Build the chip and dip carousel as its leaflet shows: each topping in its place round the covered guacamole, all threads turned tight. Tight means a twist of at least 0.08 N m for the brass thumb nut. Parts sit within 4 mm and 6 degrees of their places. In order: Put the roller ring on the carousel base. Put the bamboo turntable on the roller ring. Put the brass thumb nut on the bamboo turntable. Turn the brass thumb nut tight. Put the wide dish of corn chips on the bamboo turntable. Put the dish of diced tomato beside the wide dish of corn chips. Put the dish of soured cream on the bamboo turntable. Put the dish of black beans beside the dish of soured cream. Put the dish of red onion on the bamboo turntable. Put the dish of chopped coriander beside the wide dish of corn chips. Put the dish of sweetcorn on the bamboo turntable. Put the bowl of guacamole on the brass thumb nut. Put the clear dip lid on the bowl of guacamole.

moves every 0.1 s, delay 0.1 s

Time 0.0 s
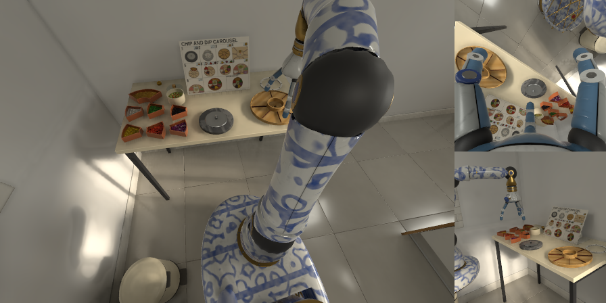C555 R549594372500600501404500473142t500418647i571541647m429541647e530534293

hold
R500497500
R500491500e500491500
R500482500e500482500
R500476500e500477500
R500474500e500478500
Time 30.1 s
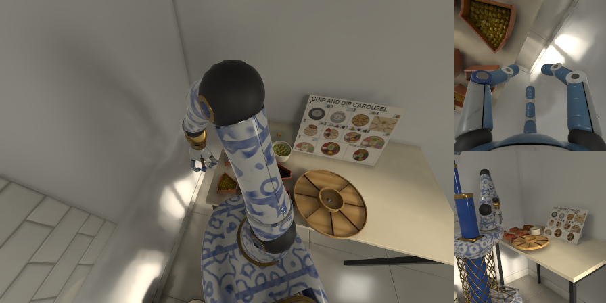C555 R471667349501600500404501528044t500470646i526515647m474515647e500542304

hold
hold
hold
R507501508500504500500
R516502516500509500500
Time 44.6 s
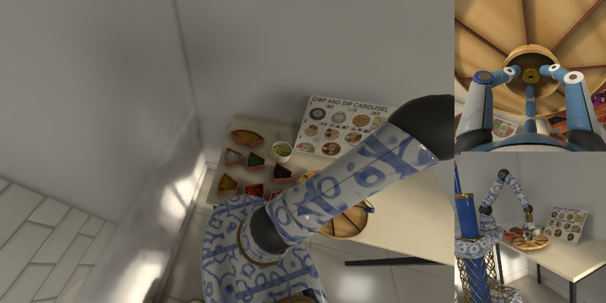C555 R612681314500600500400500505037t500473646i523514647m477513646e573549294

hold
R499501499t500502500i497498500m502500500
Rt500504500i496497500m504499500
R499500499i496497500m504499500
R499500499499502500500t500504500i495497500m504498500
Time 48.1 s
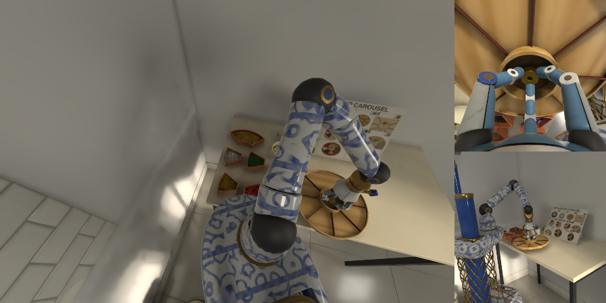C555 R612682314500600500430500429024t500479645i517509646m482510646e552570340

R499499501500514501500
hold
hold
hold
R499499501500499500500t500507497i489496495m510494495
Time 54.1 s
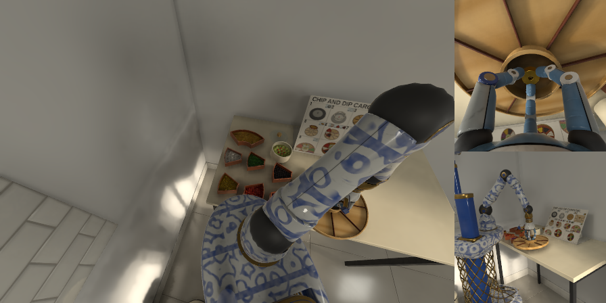C555 R612681314500600500460500592024t500480646i518509646m483511646e570550302

R501500501500556500500
R501500500500556500500e491505520
R501500500499556500500
R501500500499556500500
R501500500500556499500
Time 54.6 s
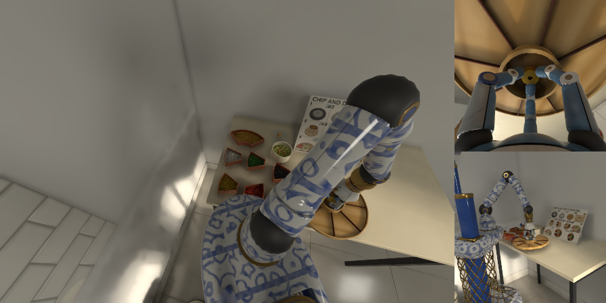C555 R612681314499600500557500582024t500480646i518508646m483511646e566552312

R501500500500556499500i480494490m517488490
R501500500500556500500
R501500500499556500500
R501500500499556500500
R500500499499556499500
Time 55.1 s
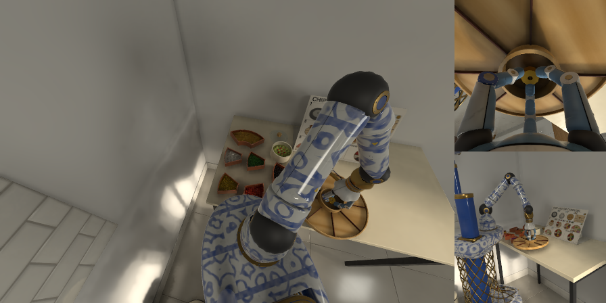C555 R612682314500600500600500495024t500480646i517509645m482510646e561556321

R500500499500556499500
R500500499500557500500e490513519
R500500499500557500500
R500500499499556500500
R500500499499556500500
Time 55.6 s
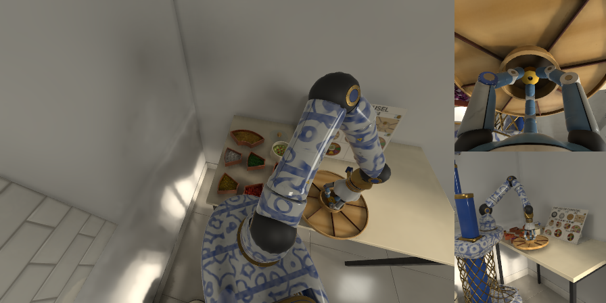C555 R612681314500600500548500412024t500480646i517509645m482510646e556561330

R500500499499556500500
R499499499500556499500m519489489
R499499499500556499500
R499500500500555500500e493515515
R499499500500547500500
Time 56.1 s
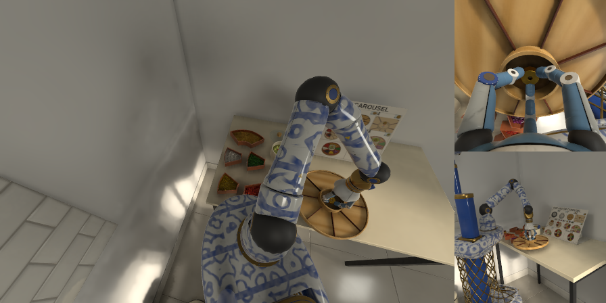C555 R612681314500600500451500413024t500480646i517509645m482510646e553568338

R499499500499534500500
R499499500500520500500
R500499500500509500500
hold
Rt500512495i483496492m516490491
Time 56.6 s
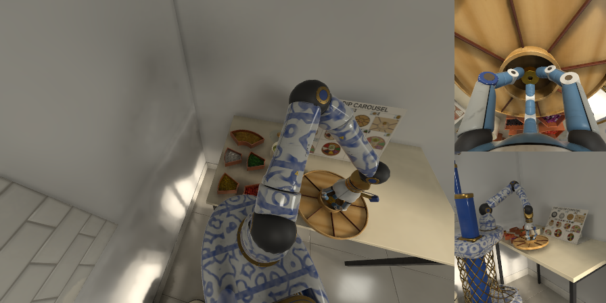C555 R612682314500600500418500443024t500480646i517509646m482511646e551573341

Rt500510496i486498494m513492493
hold
R499499500m514492493
Ri486496494
R498498501t500511495i484495493m516491491
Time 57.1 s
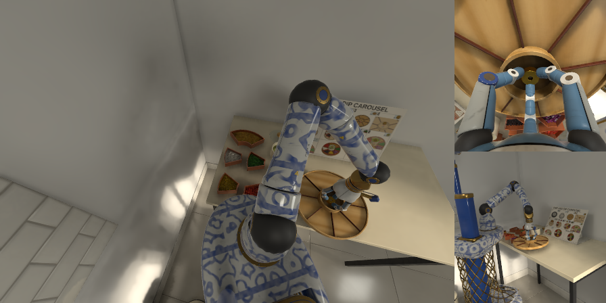C555 R612682314500600500418500443025t500480646i517510646m481511646e551573341

Rt500513494i483494492m518490490
R499499500t500514493i480493490m520488489
hold
Rt500511495i485495493m515491492
Rt500504499i495498498m505497498
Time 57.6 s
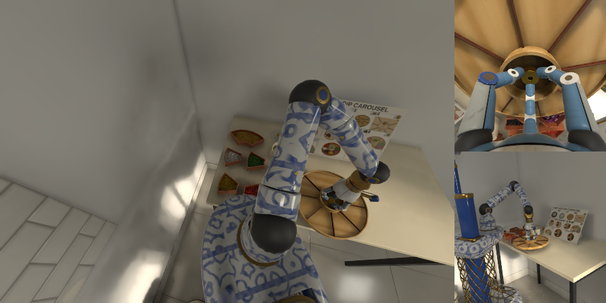C555 R612682314500600500418500443025t500480646i517510646m482511646e551573342

Rt500499500i501500500m500501500
Rt500499500i501501500m499501500
Rt500498500i501501500m499501500
Rt500498500i501502500m498501500
Ri502502500m498501500
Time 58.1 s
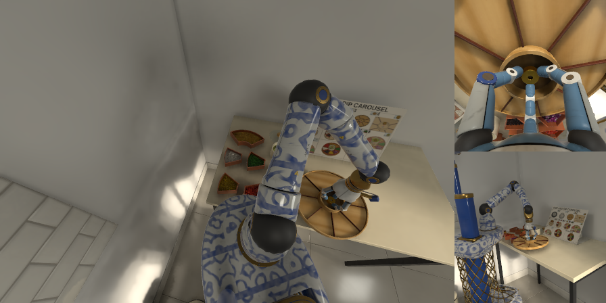C555 R612682314500600500418500442029t500477646i519511646m480512646e551573341

Rt500498500
Rt500499500i502502500
Ri502502500
R499499500500498500500
R499495500500491500500m498501500
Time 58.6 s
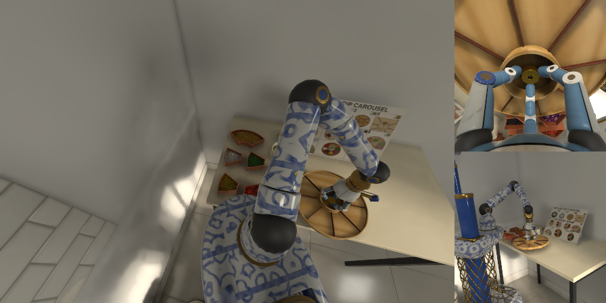C555 R612682314500600500418500442032t500475646i520512646m479512646e551573341

R500492500500480500500i502502500
R500493500500464500500
R500496500500449501500t500499500i501500500e504487488
R500498500500441501500e506486486
R501499500500439500500
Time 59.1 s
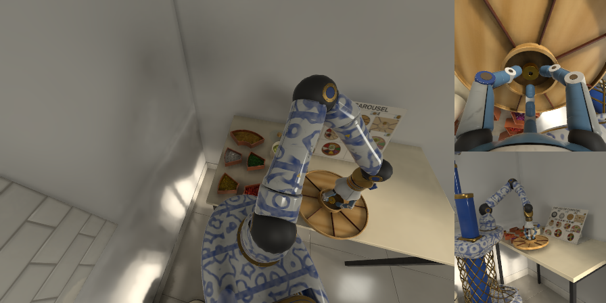C555 R612679314500600500465500406035t500475646i522513646m477513646e551567338

R500500500501439500500t500499500
R500500499501439500500
R500499500500438500500e508486483
R500499500500438500500
R500500501500438501500i501500501
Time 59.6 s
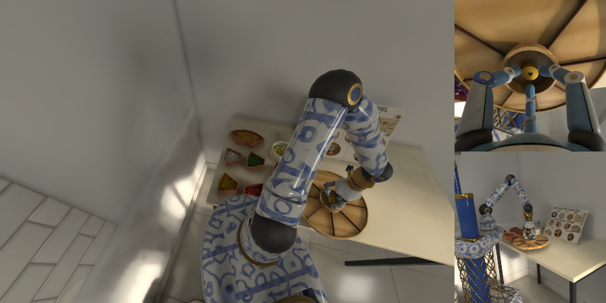C555 R612679314500600500569500427036t500474646i523513646m477513646e555559328

R500500500500439501500
R500499500500439500500
R500499500501439500500
R500499500500439501500
R500500499500439501500e508494484
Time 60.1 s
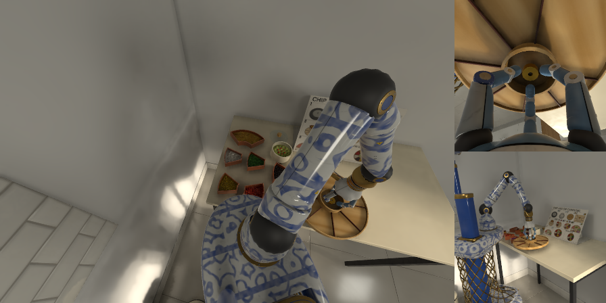C555 R612679314500600500592500539037t500474646i524513647m477513646e561552316

R500500500500439501500
R500500500500439500500
R500499500501439500500
R500500500500439501500
R500500500500439501500
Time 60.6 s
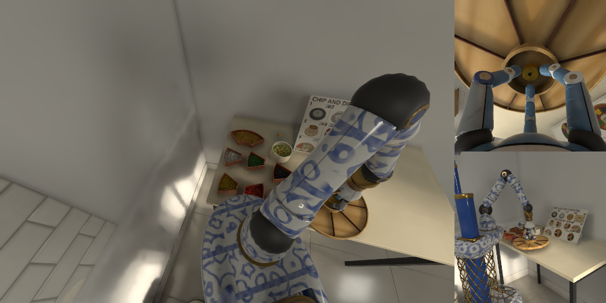C555 R612678314500600500516500599037t500474646i524513647m477513646e564549308

R500500500500439500500
R500499500501439500500
R500499500500439500500
R500501500500441500500
R500503500500444501500
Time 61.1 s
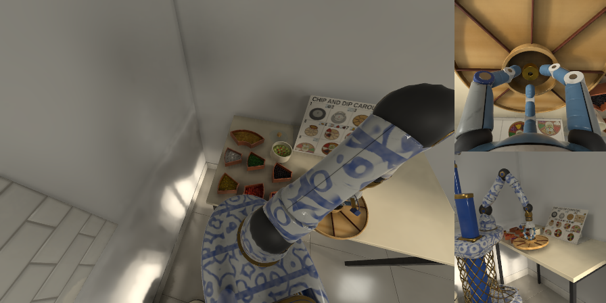C555 R612678314500600500419500559037t500474646i524513647m477513646e569548299

R500506500500457501500e508503493
R500507500500473500500
R499505500500487500500
hold
Rm499501501
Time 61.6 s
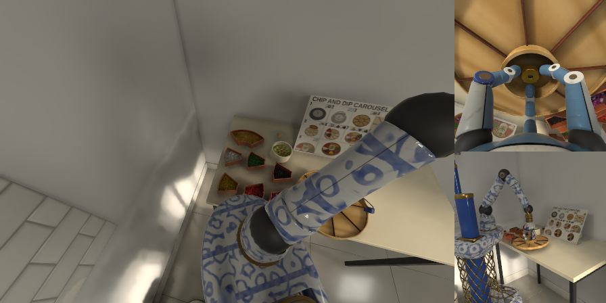C555 R612681314500600500400500506036t500474646i523513647m478512646e572549295

R500501500
Rt500502500i497498500m501500501
Rt500504500i496497500m504498500
Rt500504500i495497500
Rt500504500i495497500m504497500
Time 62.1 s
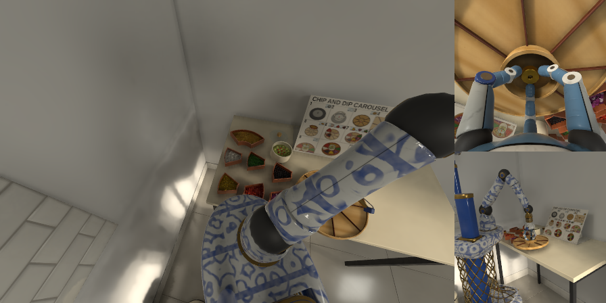C555 R612681314500600500400500507031t500476646i520512647m479512647e573549295

R500500500t500504500i496498500m504498500
Rt500505498i493496497m507496497
Rt500511495i486492492m514492492
Rt500516492i479488487m520488488
Rt500515493i480489488m519489489
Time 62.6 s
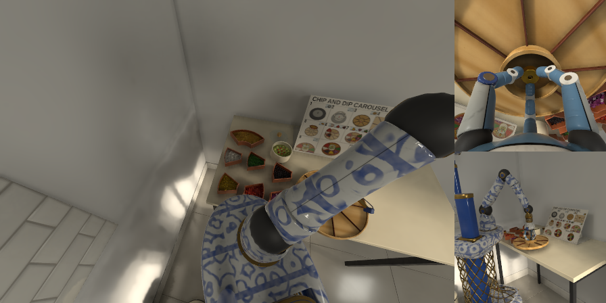C555 R612681314500600500400500507025t500479646i517510647m482510646e573549295

hold
R500499500500501500500
R500499500500511500500
R500500500500523500500
R500500500500538500500
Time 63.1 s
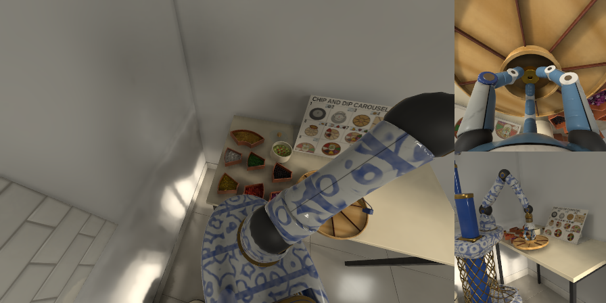C555 R612681314500600500403500523025t500479646i517510646m482510646e572549297

R500500500500550499500
R500500500500555499500
R500500501500557500500
R500500501500557500500
R500500500500557500500
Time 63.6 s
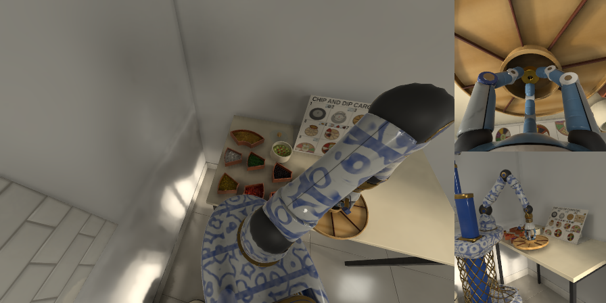C555 R612681314500600500454500589025t500479646i517510646m482510646e570550302

R500500500500557500500e491504520
R500500500499557500500
R500500501499557500500
R500500500500557499500
R500500500500557499500
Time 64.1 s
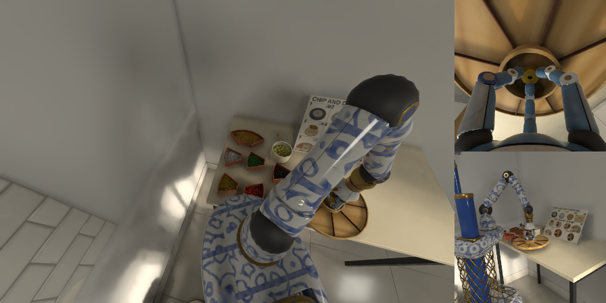C555 R612681314500600500553500585025t500479646i517510646m482510646e565552312

R500500500500557500500
R500500500500557500500
R500500500499557500500
R500500500499557500500
R500500500500557500500
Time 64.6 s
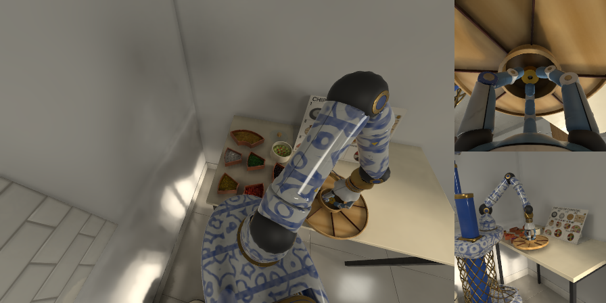C555 R612682314500600500600500497025t500479646i517510646m482510646e561556321

R500500500500557499500e490512520
R500500500499557499500
R500500500499556500500i482489489m519491489
R500499500500553500500
R500499500500542500500
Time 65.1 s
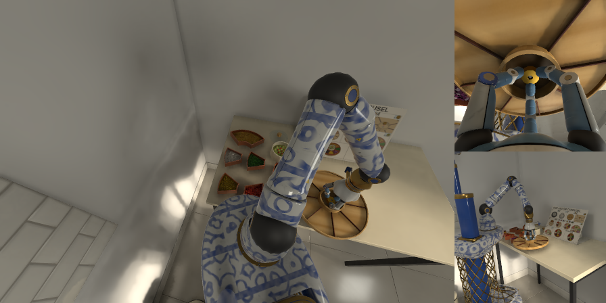C555 R612682314500600500550500413025t500479646i518508646m483511646e556562331

R500500500500529500500i480493489m517487489
R500499500500515500500t500511495i481497492m512486492
R500499500t500509496i482500493m509485493
Rt500510495i480499492m511484492
Rt500512494i478498490m513482490
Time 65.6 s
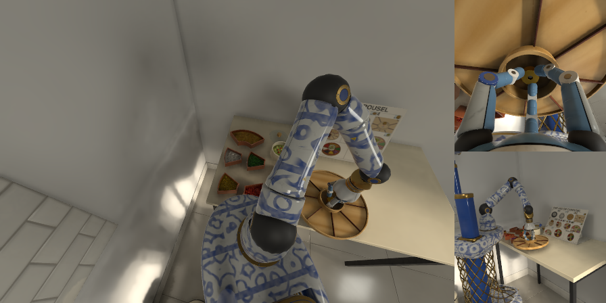C555 R612682314500600500516501401024t500480645i519506646m484514646e555565334

R499499500499501500500t500513494i477497489m515482489
R499499500499508500500i477498489m515482489
R499499500500517500500m515481489
R499499500500523500500
R499499500500526500500i477499489
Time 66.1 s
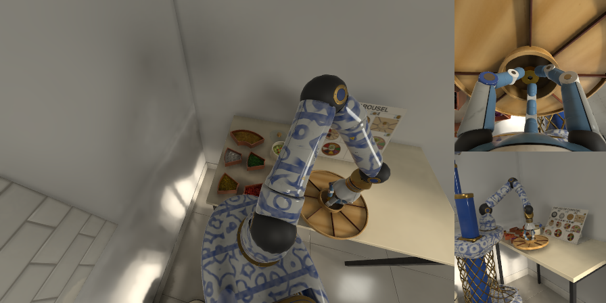C555 R612682314500600500501500400024t500480645i518506646m484513646e554566335

R499499500500528499500i476501489m514479489
R499499499500528500500e494509509
R499499499500524500500i475505490m510475489
R499500500500520500500i474507490m509473489
R498500499500513500500
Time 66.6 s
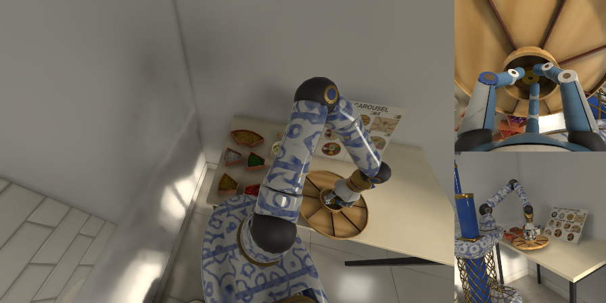C555 R612681314500600500459500409023t500481645i517503644m487517645e552569338

Rt500509496i490494494m512486492
Ri490491494
Rt500509496i489491493m513486491
R499504503500502501500t500510495i488490492m514485490
R499504503500510501500
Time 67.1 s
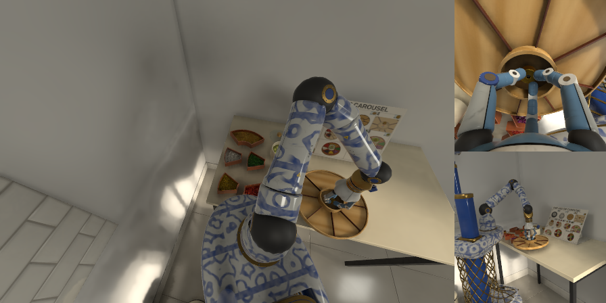C555 R612680313501600500452501412018t500483644i511509643m487514645e552569339

R499503503500519501500
R499503503500524500500
R500503503500522500500
R500503503500514501500
hold
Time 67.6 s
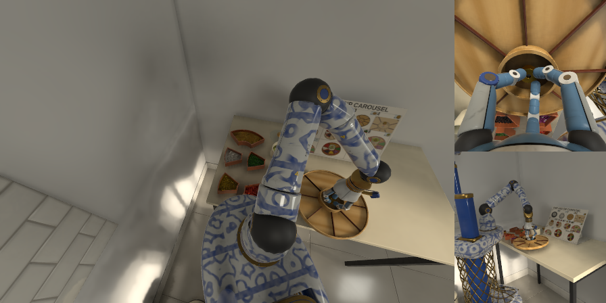C555 R612680313501600500427500432018t500484643i515505644m492517644e551571341

hold
hold
Rt500507497i486495493m509488492
Rt500501500i494500498m501493497
Rt500492503i504506502m492499501
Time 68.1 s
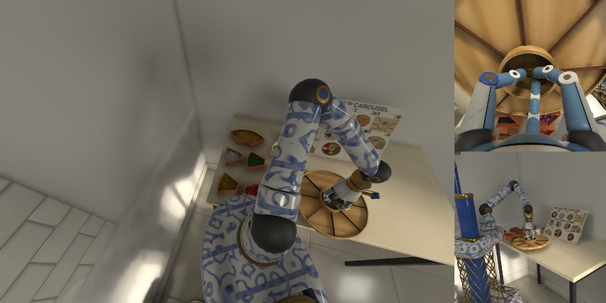C555 R612680313500600499425500433018t500484643i515505644m492517644e551572341

Rt500489504i508508503m487501503
Rt500487504i509509503m485501503
Rt500487504i510510504m487497503
Rt500497500i510510504m494496500
Rt500501499i505504502m498497500
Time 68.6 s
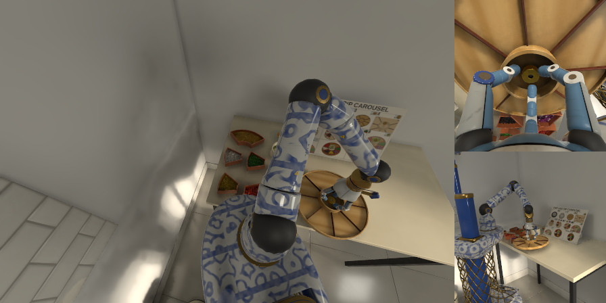C555 R612681314500600500425500434038t500471647i522513646m478516647e551572341

R499499499501497500500i504503501m499498500
R499495499501489500500
R500494499500476500500t500501500i504502501
R501497500500463500500i501500500
R500502501500461500500i498498499e505492493
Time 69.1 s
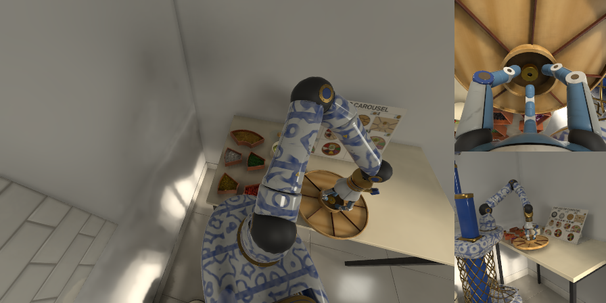C555 R612679314500600500443500418040t500473646i526516647m476513647e551570339

R500506500500470500500m500501500
R500506500500482500500
Ri499499500
R500503500
Ri502498501
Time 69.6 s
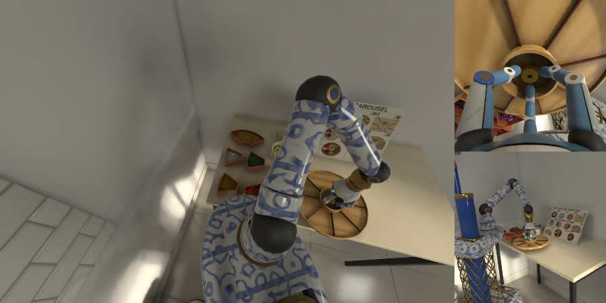C555 R612681314500600499478499402036t500473646i521515646m477513646e553567337

Ri503498501m500501500
Rt500504500i498496501m504498500
R500502501
R500503502501500501500t500504500
Rt500504500i496497500m504498500
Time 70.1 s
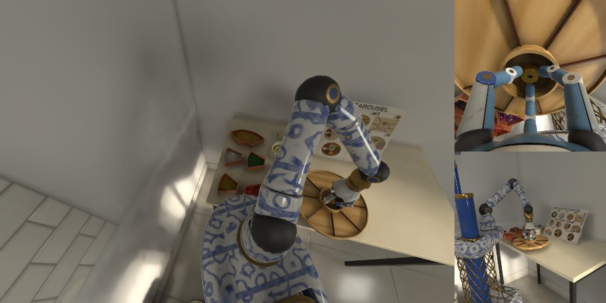C555 R612681314500600499478499402030t500477646i520512647m480512646e552567337

R500500500501505500500t500504500i500499500m500501500
R500500500501512500500t500501500i498498499m502499499
R500501500500519500500t500506497i490494495m509494495
R500501500500523500500t500511494i482491490m517489491
R500501500500523500500t500510495i484494492m514491493
